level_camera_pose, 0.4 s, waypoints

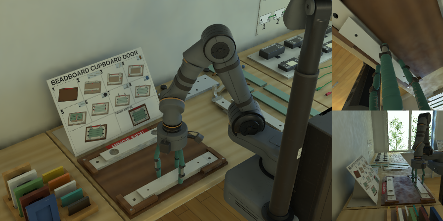R 20 1088 1160, 1 100 0, -61 0 79, 76. Base. Camera 1906, 0 58 82, 100 0 0
R505772540501600500439500579076 B500500500

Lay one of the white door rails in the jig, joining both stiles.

R510765546500600500449500586079
